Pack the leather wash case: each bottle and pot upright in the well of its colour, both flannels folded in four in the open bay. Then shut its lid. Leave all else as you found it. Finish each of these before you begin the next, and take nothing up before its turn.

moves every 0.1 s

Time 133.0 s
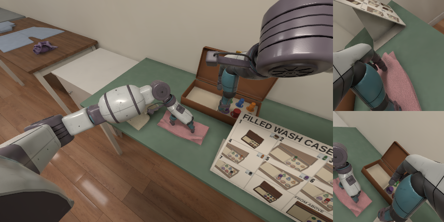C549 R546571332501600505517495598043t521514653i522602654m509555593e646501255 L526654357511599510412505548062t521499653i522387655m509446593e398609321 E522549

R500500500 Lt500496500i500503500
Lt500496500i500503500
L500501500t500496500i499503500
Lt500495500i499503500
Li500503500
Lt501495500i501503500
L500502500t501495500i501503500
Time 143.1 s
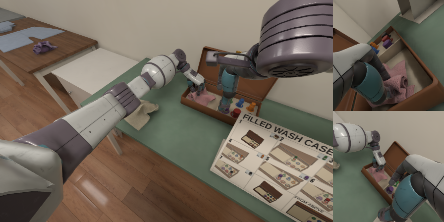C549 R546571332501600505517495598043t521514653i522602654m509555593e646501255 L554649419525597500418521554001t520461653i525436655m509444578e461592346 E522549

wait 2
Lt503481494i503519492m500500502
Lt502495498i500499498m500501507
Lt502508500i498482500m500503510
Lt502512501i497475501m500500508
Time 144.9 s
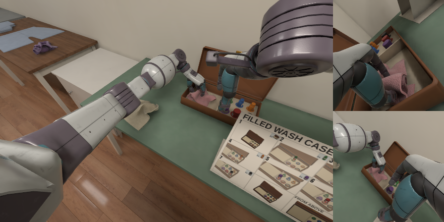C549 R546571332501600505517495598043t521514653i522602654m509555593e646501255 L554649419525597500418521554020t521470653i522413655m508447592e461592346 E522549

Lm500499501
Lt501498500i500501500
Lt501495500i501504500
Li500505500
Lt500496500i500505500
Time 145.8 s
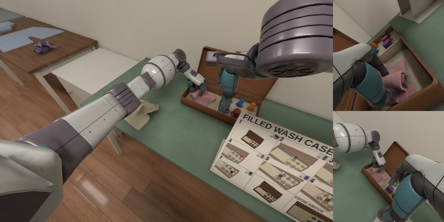C549 R546571332501600505517495598043t521514653i522602654m509555593e646501255 L554649419525597500418521554011t522465653i524422655m509446593e461592346 E522549

Lt500496500i500505500
Lt500496500i500505500
Lt500496500i501506500
Lt500496500i501506500
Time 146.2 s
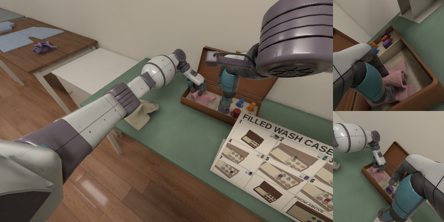C549 R546571332501600505517495598043t521514653i522602654m509555593e646501255 L554649419525597500418521553004t522461653i524427655m509446593e461592346 E522549

Lt500495500i501507500
Lt500494499i501508499
Lt499493499i501509498
Lt500492498i501510497
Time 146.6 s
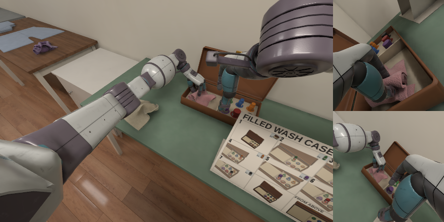C549 R546571332501600505517495598043t521514653i522602654m509555593e646501255 L554649419525597500418521553002t522460654i524431656m509446593e461592346 E522549

Lt501483495i503517494m500500496
Lt502475491i505525490
Lt502474491i505526490m500500496
Lm500500496
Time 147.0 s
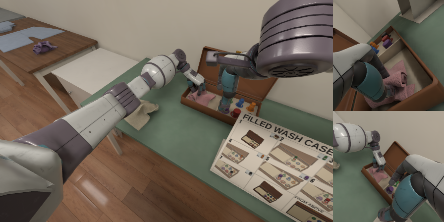C549 R546571332501600505517495598043t521514653i522602654m509555593e646501255 L554649419525597500418521553000t522458654i524432656m509446589e461592346 E522549

Lm500500496
Lm500500496
Li505525490m500500496
Lm500500496
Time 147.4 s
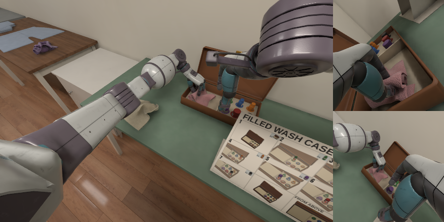C549 R546571332501600505517495598043t521514653i522602654m509555593e646501255 L554649419525597500418521553000t522459654i525433656m509445583e461592346 E522549

L500498500m500500496
L502490499500500501500m500499497
L503479499501500502500m500499498
L505468498502500503500e491490506
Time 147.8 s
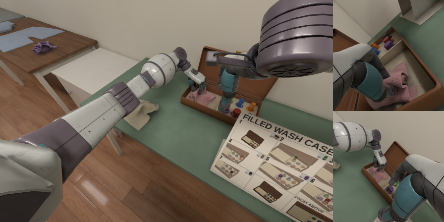C549 R546571332501600505517495598043t521514653i522602654m509555593e646501255 L555647419524597500418520553000t522459654i525433656m509445579e460591346 E522549

L504462497502500503500e490487507
L503459497502500503500e491485508
L500459500502500504500i505525490
L497459502502501504500
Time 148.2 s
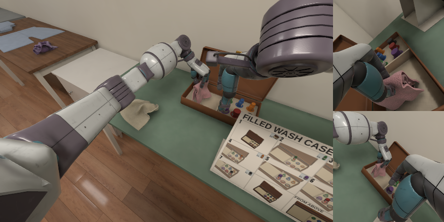C549 R546571332501600505517495598043t521514653i522602654m509555593e646501255 L555630418519598504417514554000t522459654i525433656m509444579e456586349 E522549

L495459504502501504500
L492460505502500504500
L492463505502500503500
L494470504502500503500
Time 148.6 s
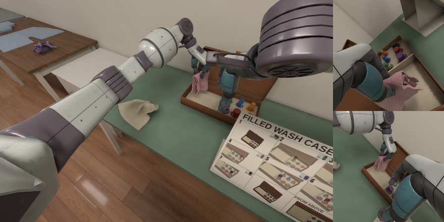C549 R546571332501600505517495598043t521514653i522602654m509555593e646501255 L553616420514599507416508554000t522459654i525433656m509444579e454579352 E522549

L496479503
L499490501
hold
L500500500
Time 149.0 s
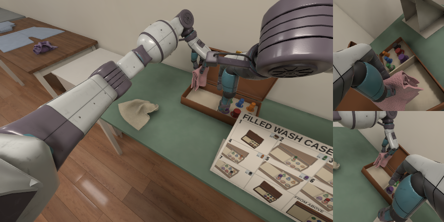C549 R546571332501600505517495598043t521514653i522602654m509555593e646501255 L552608421512599508416506554000t522459654i525434656m509444579e454576353 E522549

hold
hold
hold
hold
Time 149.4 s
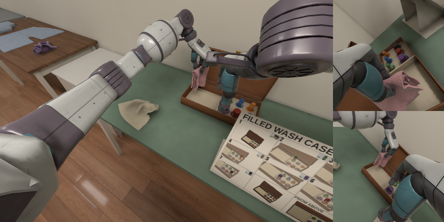C549 R546571332501600505517495598043t521514653i522602654m509555593e646501255 L551608421512599508416506554000t522459654i525434656m509444579e454576353 E522549

hold
hold
hold
hold
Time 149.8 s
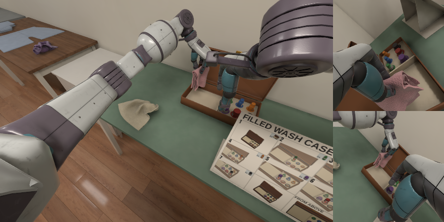C549 R546571332501600505517495598043t521514653i522602654m509555593e646501255 L551608421512599508416506554000t522459654i525434656m509444579e454576353 E522549

hold
hold
hold
hold
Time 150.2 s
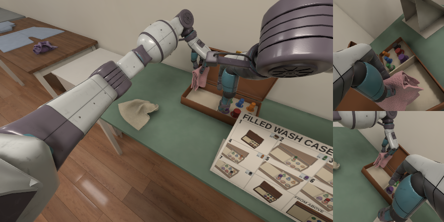C549 R546571332501600505517495598043t521514653i522602654m509555593e646501255 L551608421512599508416506554000t522459654i525433656m509444579e454576353 E522549

hold
hold
hold
hold
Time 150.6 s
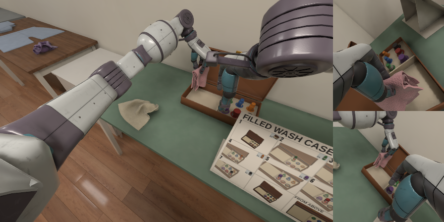C549 R546571332501600505517495598043t521514653i522602654m509555593e646501255 L551608421512599508416506554000t522459654i525433656m509444579e454576353 E522549

hold
hold
hold
hold
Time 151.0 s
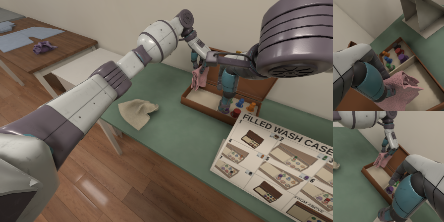C549 R546571332501600505517495598043t521514653i522602654m509555593e646501255 L551608421512599508416506554000t522459654i525434656m509444579e454576353 E522549

hold
hold
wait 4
L491500506
L481501512
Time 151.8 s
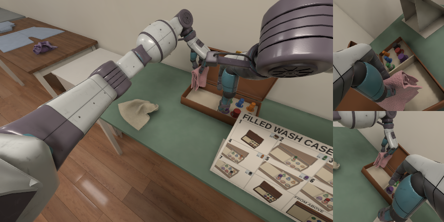C549 R546571332501600505517495598043t521514653i522602654m509555593e646501255 L549608423512599508416506554000t522459654i525434656m509444579e454576353 E522549

L468501521e488491504
L461502525e487488504
L456503528
L459507526
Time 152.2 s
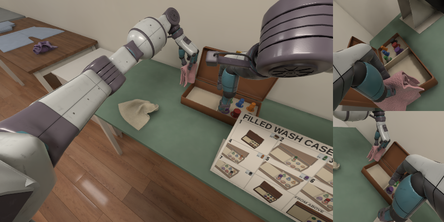C549 R546571332501600505517495598043t521514653i522602654m509555593e647501255 L536609431513599508416506554000t522459654i525433656m509444579e449572355 E522549

L468521520
L481534512
L497541503
L508537495
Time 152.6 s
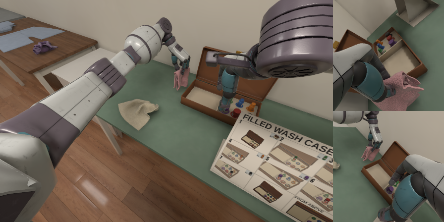C549 R546571332501600505517495598043t521514653i522602654m509555593e646501255 L528623436513599507416507554000t522459654i525433656m509444579e450573354 E522549

L521524487501500501500
L529512481
L534505478e503511496
L533507478
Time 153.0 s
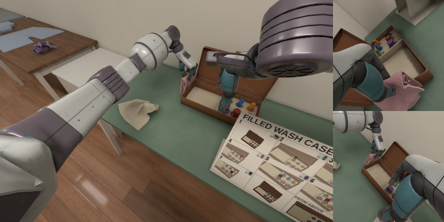C549 R546571332501600505517495598043t521514653i522602654m509555593e646500255 L539628429512599508416505554000t522459654i525434656m509444579e452579352 E522549

L532510479501500501500
L531512480
L529514481
L528515481500501501500
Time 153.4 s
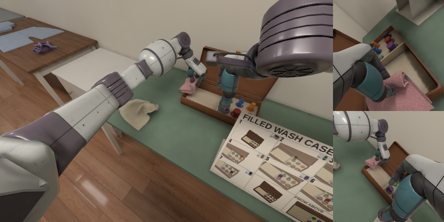C549 R546571332501600505517495598043t521514653i522602654m509555593e646500255 L551633421511599509416504554000t522459654i525433656m509444579e455584350 E522549

L527516483
L525517485501500501500
L522520486
L519519487
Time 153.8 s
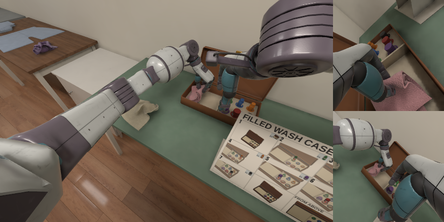C549 R546571332501600505517495598043t521514653i522602654m509555593e646501255 L561640415509599510416502555000t522459654i525434656m509444579e460588348 E522549

L517518489501500501500e508506496
L515517490e507504497
L513516492501500501500
L511515492
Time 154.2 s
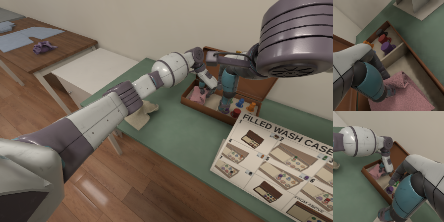C549 R546571332501600505517495598043t521514653i522602654m509555593e646501255 L567647411508599511416501555000t522459654i525434656m509444579e464590346 E522549

L508509495
L503503498501500500500
hold
L499500500
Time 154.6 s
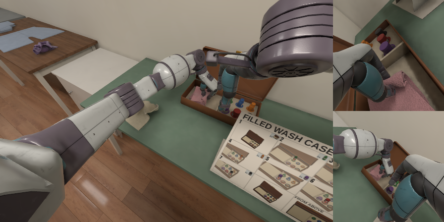C549 R546571332501600505517495598043t521514653i522602654m509555593e646501255 L568649410508599511416500555000t522459654i525434656m509444579e465592345 E522549

hold
Lt501477492i504521492m500500501
Lt500491496i501505497m500501506
Lt499507499i497483501m500502510
Lt498512499i495477500m500500507
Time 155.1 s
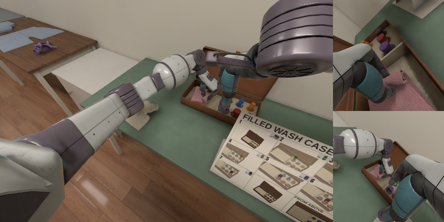C549 R546571332501600505517495598043t521514653i522602654m509555593e646501255 L568649410508599511416500555002t522460653i525429656m509446585e465592345 E522549

Lt499514500i497480498m500499508
Lt500508500i499491498m500501504
Lt500502500i500499499m500500503
Lm500500501
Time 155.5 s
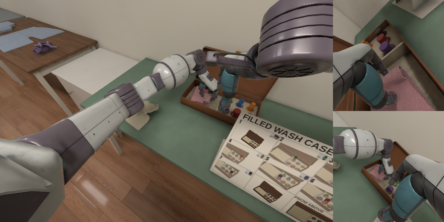C549 R546571332501600505517495598043t521514653i522602654m509555593e646501255 L568649410508599511416500555023t521472653i522411654m509446592e465592345 E522549

hold
Li500501500
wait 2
L500489500t500505500i499496500
R499501500 L499477500t500508500i499492500
R495503501 L493463501t500511500i499490500
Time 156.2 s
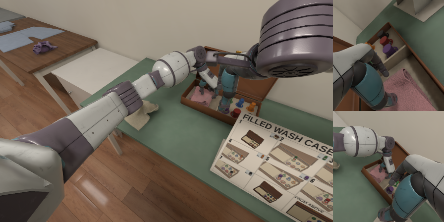C549 R546571332501600505517495598043t521514653i522602654m509555593e646501255 L568643410508599512416500555032t521478653i521406654m509446593e464590346 E522549

R490508503 L484461499499499500500t500509500i500491500
R481514506500501500500 L468469499498496500500
R474519509500502500500 L454484499498494500500
R469523511e474506539 L444496500497493500500e444508496
